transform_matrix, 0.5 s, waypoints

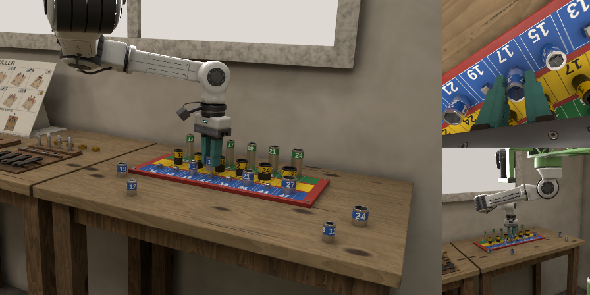R 757 -37 48, 0 0 -100, 38 93 0, 23. Base. Camera -248 -522 356, 88 40 -24, 42 -91 4
matrix: -0.927 0.375 -0.001 0.757 0.375 0.927 -0.002 -0.037 0.000 -0.002 -1.000 0.048; gripper: 0.023
base: 0.000 0.000 0.000

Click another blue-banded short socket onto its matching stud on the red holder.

matrix: -0.927 0.375 -0.001 0.758 0.375 0.927 -0.002 -0.038 0.000 -0.003 -1.000 0.032; gripper: 0.000
